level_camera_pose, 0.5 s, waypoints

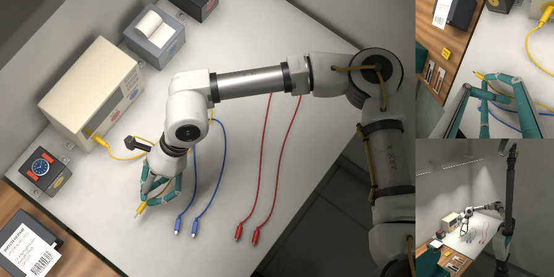R -138 1354 257, -34 87 -37, 59 50 64, 33, tips 0 54 154, 7 1 198, -7 3 198. Base. Camera 2263, 0 96 28, 100 0 0
R465839314466587463559550564033t500500500i500500500m500500500 B500500500

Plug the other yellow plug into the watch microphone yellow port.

R456838314454586480580550533035t500499500i485501495m515497494
